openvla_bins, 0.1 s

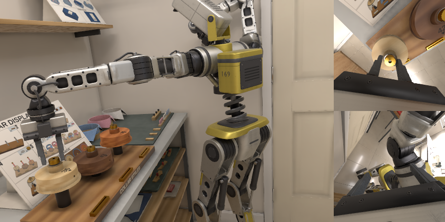R 293 -321 1357, 68 67 -29, 16 -52 -84, 110. L -326 135 747, 11 96 26, 92 -20 35, 38. Base. Camera 467, -11 -96 -26

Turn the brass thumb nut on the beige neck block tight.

128 128 128 128 128 128 255 128 128 128 123 87 117 88 128 128 128
